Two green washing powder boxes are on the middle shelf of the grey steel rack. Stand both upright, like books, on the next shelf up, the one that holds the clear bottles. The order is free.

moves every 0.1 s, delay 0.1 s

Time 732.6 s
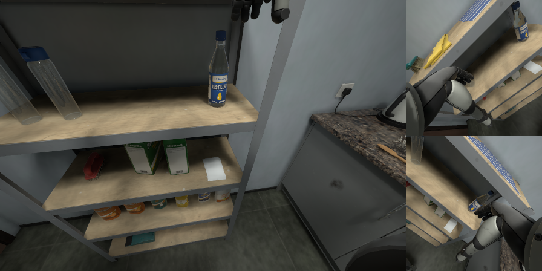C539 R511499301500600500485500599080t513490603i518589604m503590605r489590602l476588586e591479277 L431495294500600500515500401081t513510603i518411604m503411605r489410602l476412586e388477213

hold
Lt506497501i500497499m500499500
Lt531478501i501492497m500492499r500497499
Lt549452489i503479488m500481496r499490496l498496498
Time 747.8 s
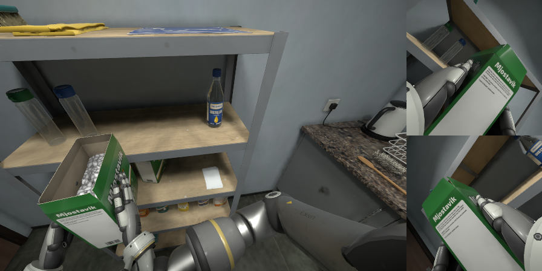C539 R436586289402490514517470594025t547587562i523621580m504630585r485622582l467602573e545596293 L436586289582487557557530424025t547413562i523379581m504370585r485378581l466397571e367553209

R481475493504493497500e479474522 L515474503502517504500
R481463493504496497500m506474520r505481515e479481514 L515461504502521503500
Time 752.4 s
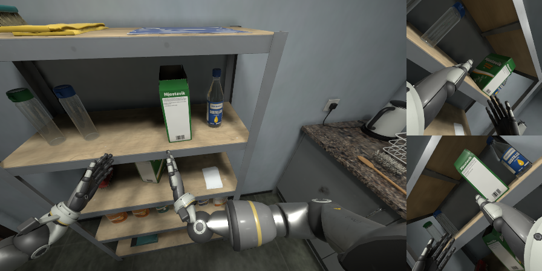C539 R457596318403489523525475594025t547587562i523621581m504629586r485621582l467604571e569598285 L430593313595493530531521407025t547413562i522379581m504371586r485378582l466397571e370564217

R472514493494505497500 L472519491497503499500r500500499
R483508497496504498500 L483512495
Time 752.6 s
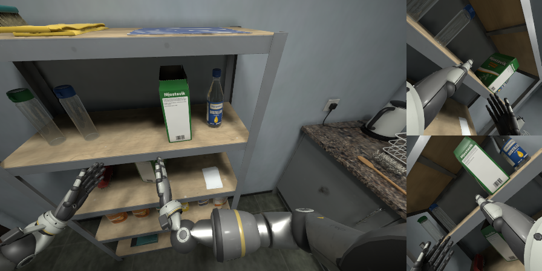C539 R448600317404493528529480594025t547587562i523621581m504629586r485621582l467604571e560603282 L421599310596493527528518406025t547413562i522379581m504371586r485379582l466397571e369562217

R493503499 L493505498
hold
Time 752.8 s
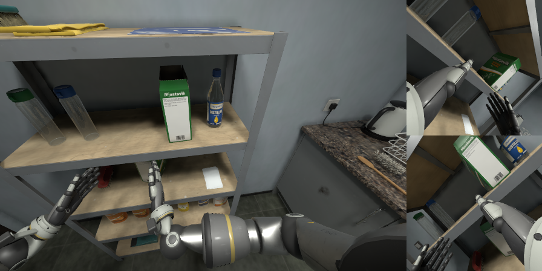C539 R444602316405496532532482593025t547587562i523621581m504629586r485621582l467604571e555605280 L417602308596493526527516405025t547413562i522379581m504371586r485378581l466397571e369562217

R501500500
hold
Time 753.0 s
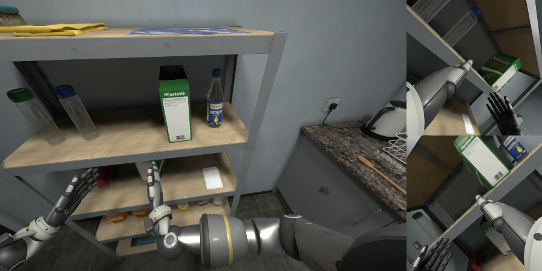C539 R444602316405496532532483593025t547587562i523621581m504629586r485621582l467604571e554605280 L417602308596493526527516405025t547413562i522379581m504371586r485378581l466397571e369562217

hold
hold
R500503500e501507493 L500503500e500504499
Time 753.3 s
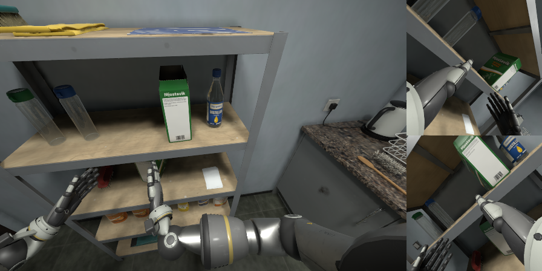C539 R444602316405496532532483593025t547587562i523621581m504629586r485621582l467604571e555605280 L417602308596493526527516405025t547413562i522379581m504371586r485378581l466397571e369562217

R500508500e501517485 L500508500e501510498
R500514500e500524481 L500514500e501516498
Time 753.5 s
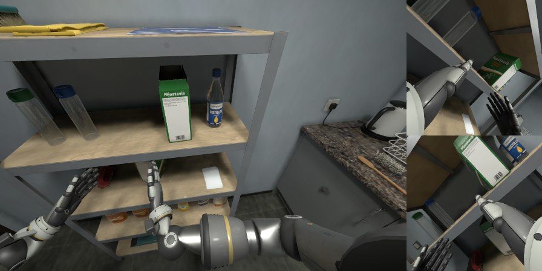C539 R444602316405496532532483593025t547587562i523621581m504629586r485621582l467604571e555606279 L417602308596493526527517405025t547413562i522379581m504371586r485378581l466397571e369562217

R500519500e500528480 L500519500e501520499
R500525500e499530480 L500525501e501524500
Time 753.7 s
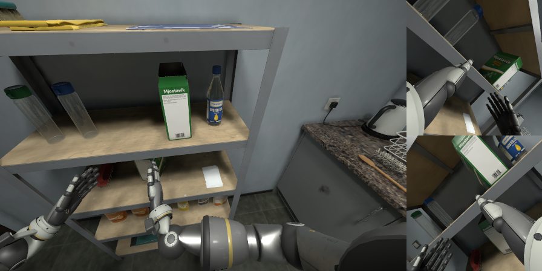C539 R444602316405496532532483593025t547587562i523621581m504629586r485621582l467604571e554608275 L417602309596493526527517405025t547413562i522379581m504371586r485378581l466397571e369563217

R500527500e498530483 L500527501e501525501
R500525500499500500500e499528487 L499525500e500523501
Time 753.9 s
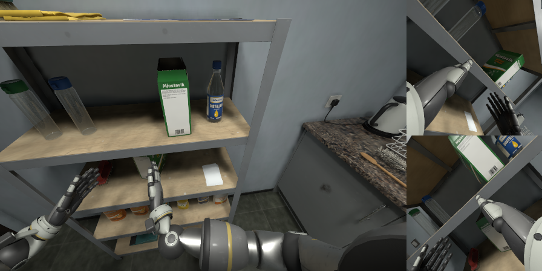C539 R444604316405496532532483593025t547587562i523621581m504629586r485621582l467604571e554610271 L417603309596493526527516405025t547413562i522379581m504371586r485378581l466397571e370564217

R500523500e499527490 L500523500499500500500e499520501
R500522500e499527491 L500522500e499519501
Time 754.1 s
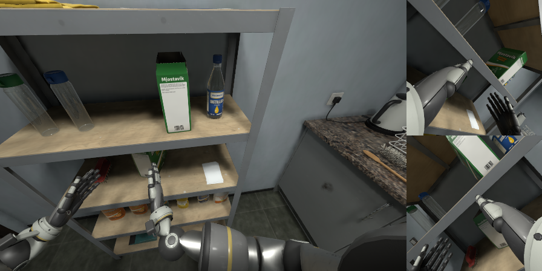C539 R444605316405496532532483593025t547587562i523621581m504629586r485621582l467604571e554611268 L417604308596493526527516405025t547413562i522379581m504371586r485378581l466397571e370564217

R500521501e498527492 L500521500e498519502
R500522500e498527492 L500522500e498518503
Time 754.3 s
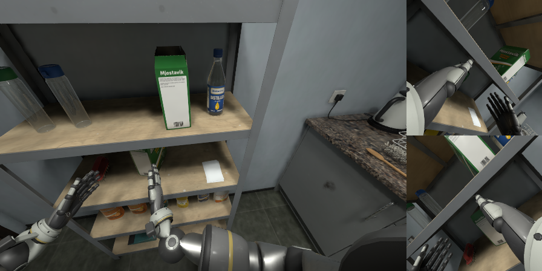C539 R444605315405497532532483593025t547587562i523621581m504629586r485621582l467604571e554613264 L417605307596493526527516405025t547413562i522379581m504371586r485378581l466397571e370564216

R500522500e498526492 L500522500e498518504
R500520500e499525493 L500520500e497516504
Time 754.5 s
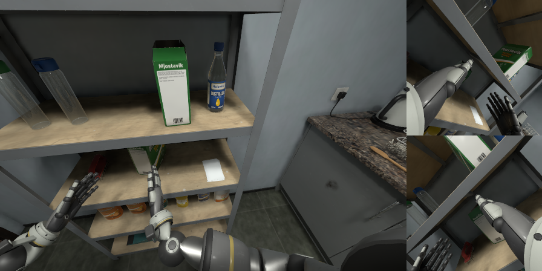C539 R444605313405496532532483593025t547587562i523621581m504629586r485621582l467604571e554614261 L417605305596493526527516405025t547413562i522379581m504371586r485378581l466397571e370563215

R500520500499500500500e499525494 L500520500499500500500e497515505
R500521500e498525493 L500522500e497515506
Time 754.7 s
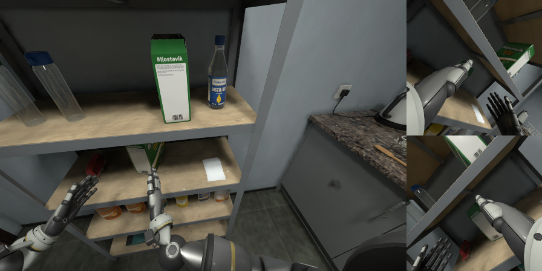C539 R445605311405497532532483593025t547587562i523621581m504629586r485621582l467604571e554615257 L418605303596493526527516405025t547413562i522379581m504371586r485378581l466397571e370562213

R500520500e498525493 L500520501e497514507
R500519500e498525493 L500518501e496513507
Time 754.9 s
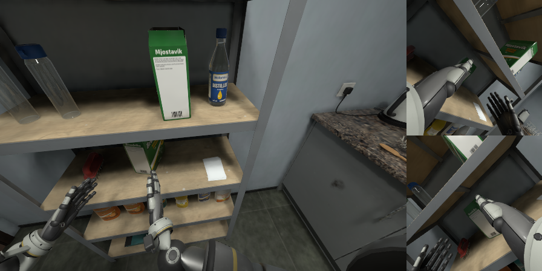C539 R445605308405497532532484593025t547587562i523621581m504629586r485621582l467604571e554616253 L418605300596494526527515405025t547413562i522379581m504371586r485378581l466397571e369561212

R500520500e498525492 L500520500e496514508
R500520500e497524491 L500520499e496513510
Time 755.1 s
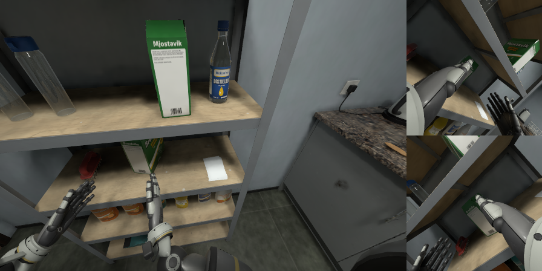C539 R446605304405497532532484593025t547587562i523621581m504629586r485621582l467604571e554617248 L418604297596494526527515405025t547413562i522379581m504371586r485378581l466397571e369559210

R500516500501500500500e497523490 L500516500501500500500e495509511
R500510500e496522490 L500510500e493503513
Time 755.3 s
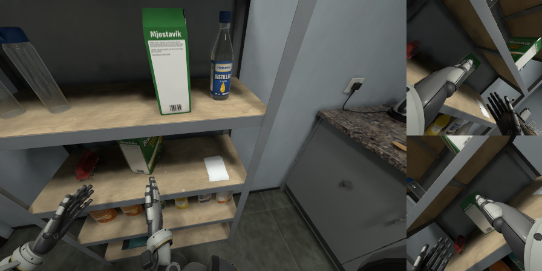C539 R446605300405497532532484593025t547587562i523621581m504629586r485621582l467604571e554617242 L419604293596494526527515405025t547413562i522379581m504371586r485378581l466397571e369557208

R500504500501500500500e495514489 L500504500501500500500e495499509
Re497505492
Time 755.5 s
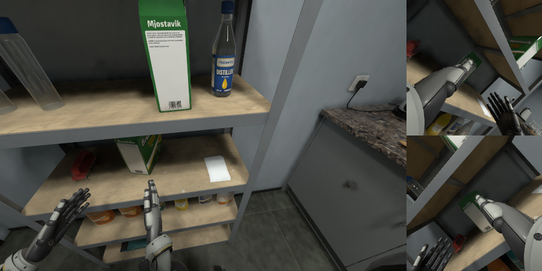C539 R447603297405497532532483593025t547587562i523621581m504629586r485621582l467604571e553618236 L420602289596494526527516405025t547413562i522379581m504371586r485378581l466397571e368554207

hold
R500501499 L500501499
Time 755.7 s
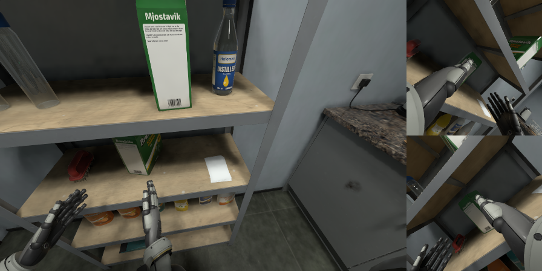C539 R447601295405497532532483593025t547587562i523621581m504629586r485621582l467604571e553618232 L420601288596493526527516405025t547413562i522379581m504371586r485378581l466397571e367552207

R500502501500500500500
hold
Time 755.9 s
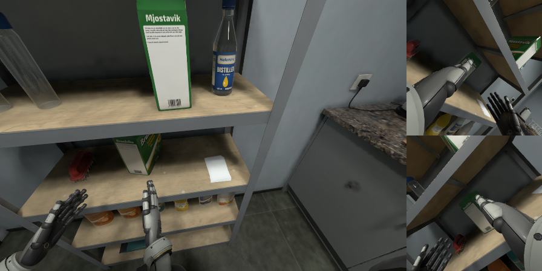C539 R447601295405496532532483593025t547587562i523621581m504629586r485621582l467604571e553618233 L420601288596493526527516405025t547413562i522379581m504371586r485378581l466397571e367552207

R499501507 L500501507
R498503519501499501500 L499502519501500500500
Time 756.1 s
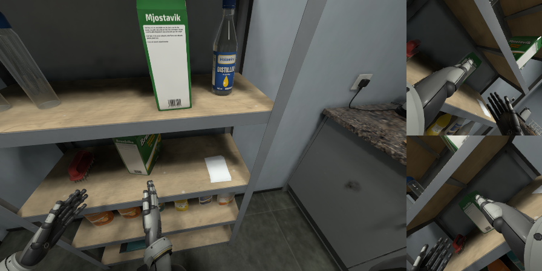C539 R447601295405496532532483593025t547587562i523621581m504629586r485621582l467604571e553618233 L420601288596493526527516405025t547413562i522379581m504371586r485378581l466397571e368552207

R496504533502499502500 L498502534501499500500
R494505543502500502500 L497502546501499500500
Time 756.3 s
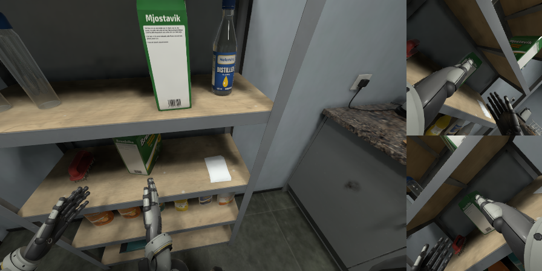C539 R446602299405495531531482593025t547587562i523621581m504629586r485621582l467604571e552618236 L420601292596493526527517405025t547413562i522379581m504371586r485378581l466397571e368556207

R493504547 L497502553501499499500
R492503547501500501500 L497502555
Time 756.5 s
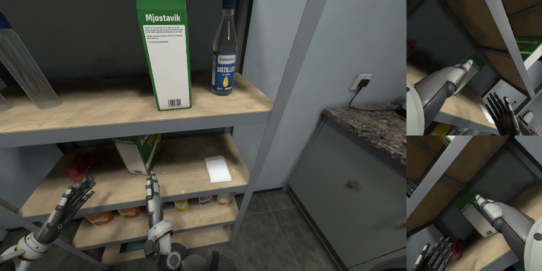C539 R445602308405493531532481593025t547587562i523621581m504629586r485621582l467604571e550617242 L419601301596493527527518406025t547413562i522379581m504371586r485378581l466397571e370563209

R493502547 L498502555500499500500
R493501546e487491533 L498501555
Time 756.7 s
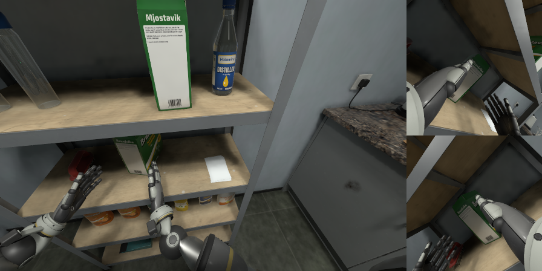C539 R444603319405492531532480593025t547587562i523621581m504629586r485621582l467604571e547616249 L419602313596491527528518406025t547413562i522379581m504371586r485378581l466397571e373571215

R493500544499501499500e487490532 L499500555
R493499544 L499499555
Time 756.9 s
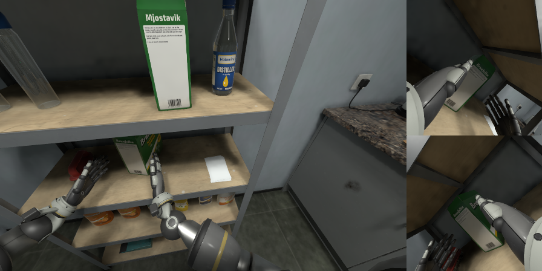C539 R442603329405492531532480593025t547587562i523621581m504629586r485621582l467604571e544615256 L418602326596491527528518406025t547413562i522379581m504371586r485378581l466397571e377577224

R493498544499501499500 L502499554499499501500
R492497543498501498500 L505498553498500501500
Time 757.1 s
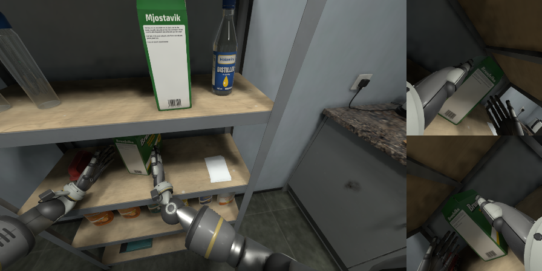C539 R441603339405493531532481593025t547587562i523621581m504629586r485621582l467604571e541612263 L418602338596492527528518406025t547413562i522379581m504371586r485378581l466397571e380580234

R492496537498500498500 L508498546498501501500
R493497528498500498500 L510499535499501501500
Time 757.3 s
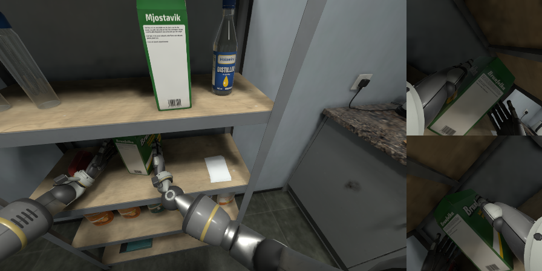C539 R439602348405494532533481593025t547587562i523621581m504629586r485621582l467604571e537609269 L419601349596492527528517406025t547413562i522379581m504371586r485378581l466397571e384581244

R495499517 L508500521
L504499508
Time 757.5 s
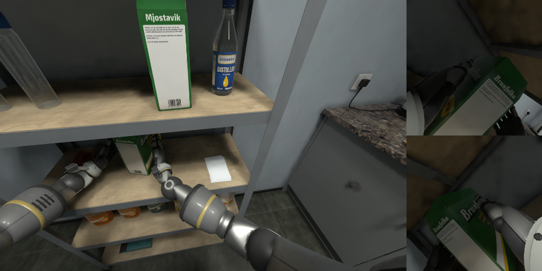C539 R437601355405496532532482593025t547587562i523621581m504629586r485621582l467604571e534607273 L422601357596493526527517405025t547413562i522379581m504371586r485378581l466397571e388581252

R499499501 L500500501500500500500
hold
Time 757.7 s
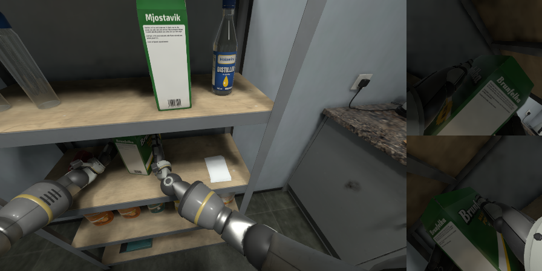C539 R437601356405496532532483593025t547587562i523621581m504629586r485621582l467604571e533606274 L423601360596493526527517405025t547413562i522379581m504371586r485378581l466397571e390581255

R500500500 L500500500
R496501501 L505500499
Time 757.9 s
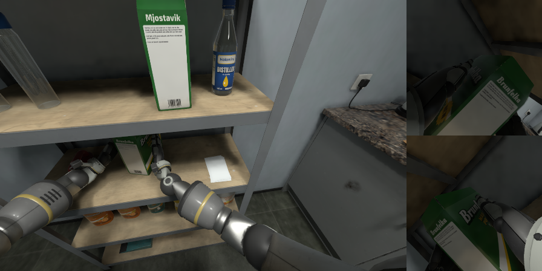C539 R437601356405496532532483593025t547587562i523621581m504629586r485621582l467604571e532606275 L423601360596493526527517405025t547413562i522379581m504371586r485378581l466397571e390581255

R487501501e490493508 L514500498
R482500498500499500500e491490512 L519501494
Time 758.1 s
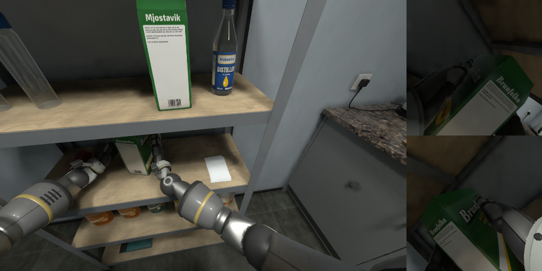C539 R436601357405496532532483593025t547587562i523621581m504629586r485621582l467604571e532605275 L423601359596493526527517405025t547413562i522379581m504371586r485378581l466397571e390581254

R484501494501497500500e495492511 L519502488501499501500
R490502485503494500500i500501499r500499501e504497506 L517503479503498501500i500501500r500500501
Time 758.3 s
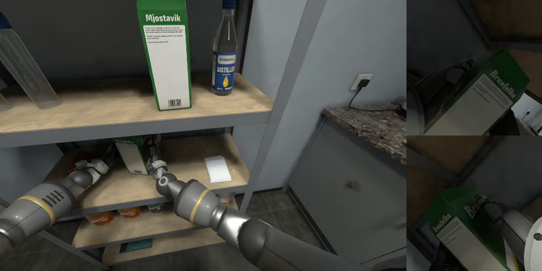C539 R433601357405496532532482593026t547587562i523621581m504631583r485622581l467604571e530603277 L427601359596493526527517405026t547413562i522378580m504370583r485377580l466397571e390583253

R496503474505490501500m500497504r500497504 L515504469506497502500i500502502m500502503r500503504
R500504467507487501500i499497504r499496506 L514505464507497502500i500503504
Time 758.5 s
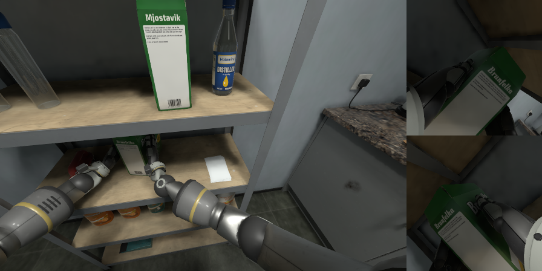C539 R432602355405495530531481593029t547587562i523624577m504634579r486625577l467604571e531603278 L429601355595494530530519407028t546412561i522376577m504367580r485375577l466396570e389584248

R500504467508486500500m500494507l500499501 L512505466508497501500t500501502m500504506r500504505l500502502
R495503471507487500500i500495506m500493508r500494507 L513504473508498501500i501505506m500506508l500502503
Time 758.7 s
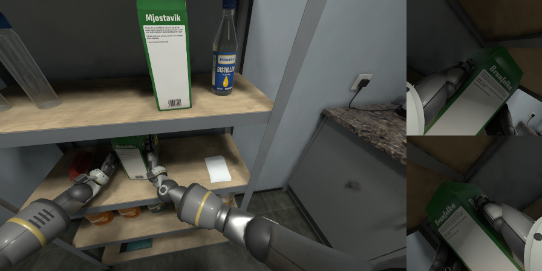C539 R433603348403493524525476594030t547587562i523625576m503634579r485626576l467604570e535604278 L430603348594494534534524409029t546412561i522375575m503366579r485374577l467396570e387587240

R488500476506489500500m500493509r500495506 L519501481507500501500i501506507m501508510r500505506
R484494481505491500500t499500500i501494507m501492510r500494507 L521495488505502501500t501501501i501507508m501510512l500502503
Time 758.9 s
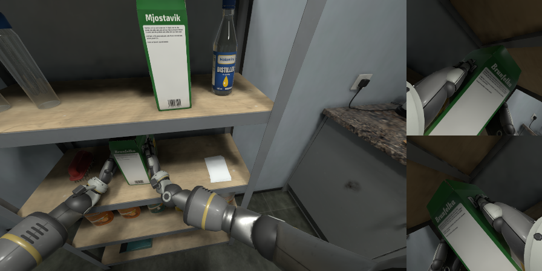C539 R433604343402492517519471594030t547587562i522625576m503634578r484626577l467604570e539604279 L431604342592493538538529412030t547412562i522375575m503366578r484374576l467396570e388590233

R483486485i501492509m502491511r501494508l499498502 L521486494t501502502i501507509m502510512r501508510
R483479483t500499502i502490511m503490513r502493509l500497503 L519480493503505500500i502508510r502510512l500504504
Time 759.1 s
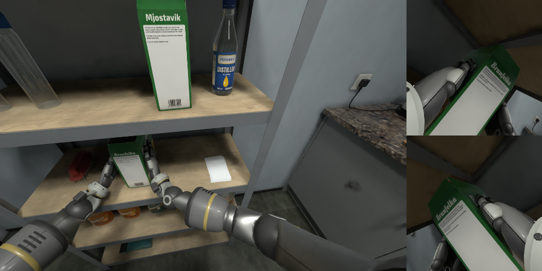C539 R433604341402491515517468593029t546588560i521626574m502635577r483627575l466605569e540603279 L432603340591492541541531414029t546412561i522374574m501365577r483373575l466395569e389592230

R482477476502491499500t501499503i502489513m504489514r503492510l500497504 L518478486503505501500i503509511m504511513r503510513l501504505
R482481464502489498500i503488513m504488515r503491511e502501498 L516483473503504502500t501502503i503509511m505511513r504510513l501504504
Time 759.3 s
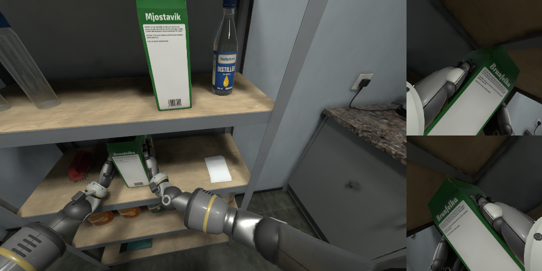C539 R433601339402490516518469593029t545589560i521625574m501635577r483627575l465605568e540605277 L432600339590491542543530415029t546412561i521375575m501366578r483374576l465395569e389592227

R481485452502487498500t500499503i503488514r504490512l501495506 L515487462503503502500t500502503i503510512m505512514r504510512l502504504
R481488443502485498500t502498503i503487514m505488515l501496505 L515489454503503502500t500502503i504511512m505513515r504512513l502504504
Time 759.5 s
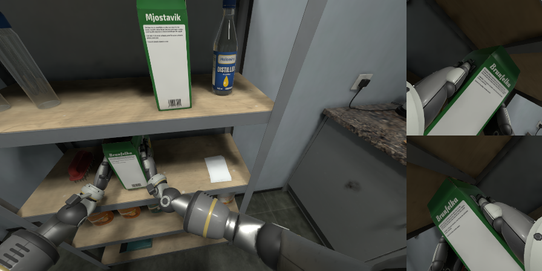C539 R432598335402490515517469593028t546589560i521625575m502634578r483626576l465605569e541607274 L432597334589492545546530416029t546412561i521375575m501366578r483374576l465395570e388592221

R481489440503485498500t502497504i503487515m505486515r504489512 L515489452503504502500i504511513m505514515r505512513
R481490440503485498500t502497504i504487515m505484517r504489513l501495505 L516491452503504502500t502502503i504512513m506514515r505513513
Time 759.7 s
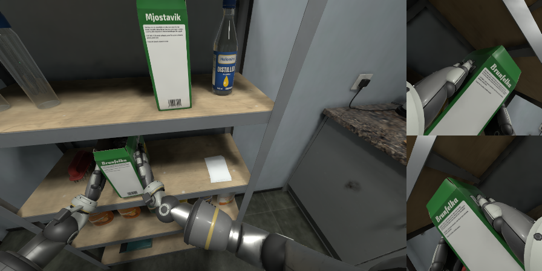C539 R432597325401490512514470594028t546589560i521624576m502634579r483626577l466605570e543610269 L431596324587492549549530418029t546413562i521376577m502367580r483375578l466397571e388592210

R481491439503484498500t503497504i503486515m505484517r504488513l501495505e502504491 L516492453504504502500t503502502i503512513m506515515r505514513
R481492438503484499500t503497504i503487513m505483517r504487513l501495505e502503492 L516492453504505502500t502502502i503514514m506515515r505514513l501502503
